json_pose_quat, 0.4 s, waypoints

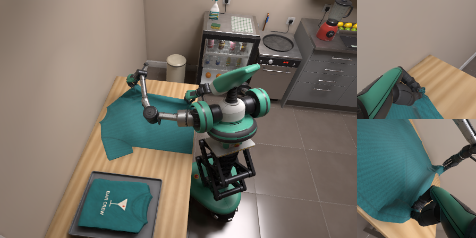R 414 123 71, 34 -12 -93, 33 94 0, 1, tips 15 36 125, 21 51 126, 4 52 126, -12 47 122, -28 49 110. L 673 480 136, 22 -17 -96, -68 -73 -3, 0, tips 14 -38 125, 21 -52 126, 4 -52 126, -12 -47 122, -28 -49 110. Base. Camera -767 721 1364, 61 -27 -75, -35 -94 5
{"right": {"position": [0.414, 0.123, 0.071], "rotation": [0.180, 0.165, 0.969, -0.030], "gripper": 0.001, "thumb": [0.015, 0.036, 0.125], "index": [0.021, 0.051, 0.126], "middle": [0.004, 0.052, 0.126], "ring": [-0.012, 0.047, 0.122], "little": [-0.028, 0.049, 0.110]}, "left": {"position": [0.673, 0.480, 0.136], "rotation": [0.038, 0.922, -0.362, 0.133], "gripper": 0.000, "thumb": [0.014, -0.038, 0.125], "index": [0.021, -0.052, 0.126], "middle": [0.004, -0.052, 0.126], "ring": [-0.012, -0.047, 0.122], "little": [-0.028, -0.049, 0.110]}, "base": [0.000, 0.000, 0.000]}

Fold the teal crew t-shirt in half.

{"right": {"position": [0.393, 0.133, 0.083], "rotation": [0.192, 0.168, 0.966, -0.032], "gripper": 0.000, "thumb": [0.020, 0.074, 0.105], "index": [0.019, 0.029, 0.115], "middle": [0.005, 0.040, 0.120]}, "left": {"position": [0.621, 0.507, 0.166], "rotation": [0.045, 0.928, -0.333, 0.162], "thumb": [0.020, -0.078, 0.104], "index": [0.019, -0.029, 0.115], "middle": [0.005, -0.041, 0.120], "ring": [-0.012, -0.048, 0.122], "little": [-0.028, -0.050, 0.110]}, "base": [0.000, 0.000, -0.001]}
